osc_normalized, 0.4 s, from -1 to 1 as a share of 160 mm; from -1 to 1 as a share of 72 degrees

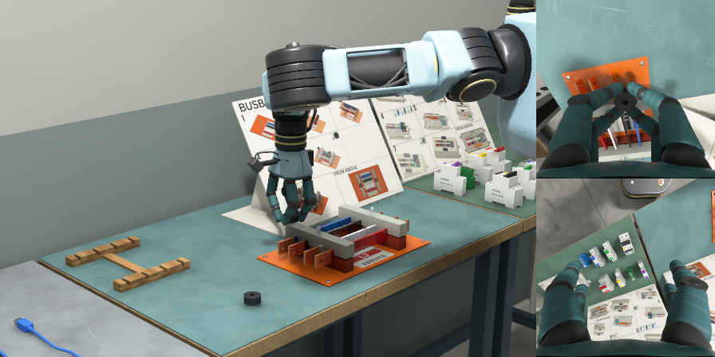R 519 -178 1139, 0 0 -100, 0 100 0, 112, tips 19 -66 131, 19 66 131, -19 66 131, -19 -66 131. L 370 416 945, 0 0 -100, 98 22 0, 3, tips 19 9 130, 19 -10 130, -19 -10 130, -19 9 131. Base. Camera -1103 994 1511, 90 -32 -30, -34 -94 0

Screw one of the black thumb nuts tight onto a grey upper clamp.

[0.000, 0.000, 0.000, 0.000, 0.000, 0.000, -1.00, 0.000, 0.000, 0.000, 0.000, 0.000, 0.000, 0.000, 0.000, 0.000, 0.000, 0.000, 0.000, 0.096, -0.463, 0.041, 0.004, 0.001, 0.374, 0.94, -0.004, 0.003, 0.006, 0.000, 0.000, 0.000, 0.000, 0.000, 0.000, 0.000, 0.009, -0.003, 0.000, 0.000, 0.000]
